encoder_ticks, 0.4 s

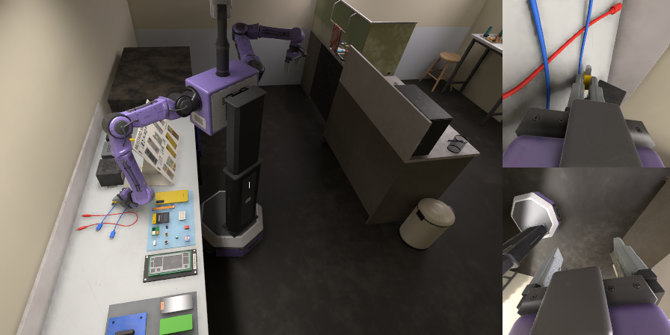R joints 112 20 -106 116 -146 107 8, 78 -612 326, 0 0 -100, 0 -100 0, 94. L joints 164 79 -93 102 139 -90 -56, 125 638 24, 76 38 -53, 48 23 85, 12. Torso joints 833. Base. Camera -898 846 1154, 46 -54 -71, -72 -69 6
3324,2273,840,3371,386,3262,2134,94,3913,2947,993,3211,3634,1027,1406,12,833,0,0,2048

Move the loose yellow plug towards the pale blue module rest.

3326,2272,837,3370,381,3264,2133,94,3829,2932,1061,3291,3788,1004,1420,9,831,0,0,2048
